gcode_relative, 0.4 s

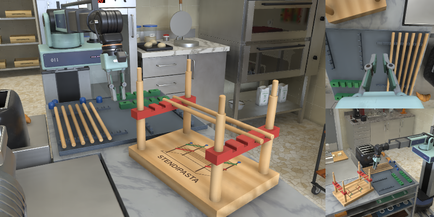R 791 70 133, 21 2 -98, 6 -100 0, 16. Base. Camera 1680 -160 437, -86 37 -36, 40 92 0

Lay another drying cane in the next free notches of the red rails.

G91 G1 X-68.8 Y-35.0 Z-32.5 A-0.4 B0.0 C-2.9 S15.8
